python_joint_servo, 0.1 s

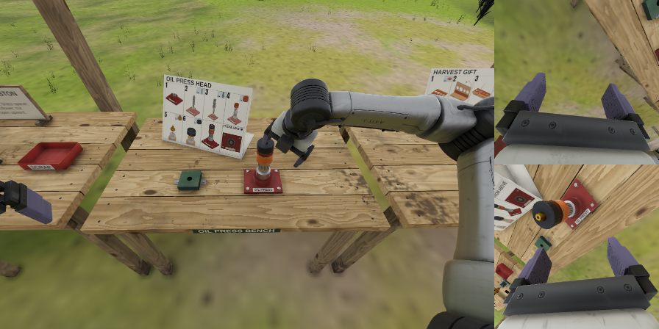R joints 120 70 -108 120 -95 85 123, 473 -372 1048, 32 -10 -94, -91 -29 -28, 94. L joints 115 35 -98 91 -70 91 52, 552 160 1127, 7 -8 -99, -7 -99 8, 94. Torso joints 258. Base. Head -38 47. Camera 223 -49 1407, 54 -42 -73, -62 -79 0
right.servo_j([2.089, 1.228, -1.892, 2.093, -1.655, 1.488, 2.140])
right.gripper.move(0.094)
left.servo_j([2.009, 0.612, -1.702, 1.591, -1.225, 1.580, 0.911])
left.gripper.move(0.094)
torso.move(0.258)
base.move(0.000, 0.000, 0.000)
head.move(-0.666, 0.815)

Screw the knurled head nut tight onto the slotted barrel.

right.servo_j([2.090, 1.229, -1.890, 2.104, -1.662, 1.493, 2.136])
